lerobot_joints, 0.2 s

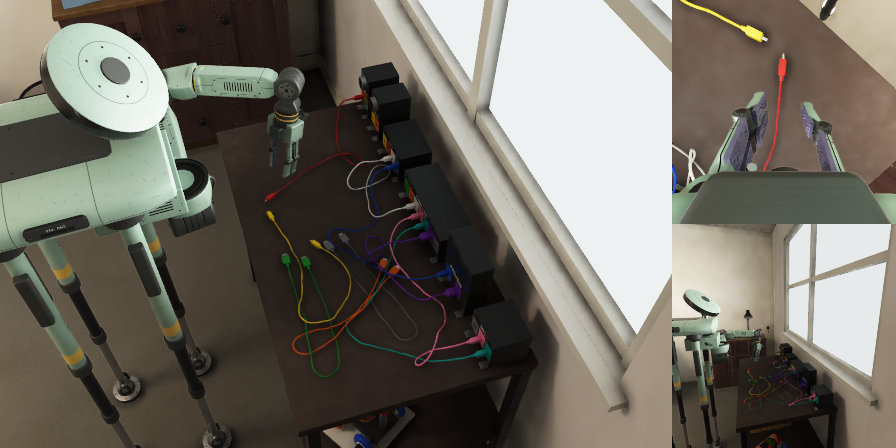R joints -97 105 78 123 58 99 -62, 500 177 84, -21 -14 -97, -55 84 0, 44. Torso joints 542. Base. Camera 228 -1181 1483, 19 61 -77, 94 -33 -3
{"j1.pos": -96.8, "j2.pos": 104.6, "j3.pos": 78.0, "j4.pos": 122.7, "j5.pos": 58.4, "j6.pos": 99.1, "j7.pos": -62.2, "grip.pos": 37, "t1.pos": 541.7, "forward.pos": 0.0, "left.pos": 0.0, "turn_left.pos": 0.0}

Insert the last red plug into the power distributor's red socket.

{"j1.pos": -98.2, "j2.pos": 104.3, "j3.pos": 76.0, "j4.pos": 128.6, "j5.pos": 56.8, "j6.pos": 99.4, "j7.pos": -61.5, "grip.pos": 37, "t1.pos": 541.4, "forward.pos": 0.1, "left.pos": 0.0, "turn_left.pos": 0.0}
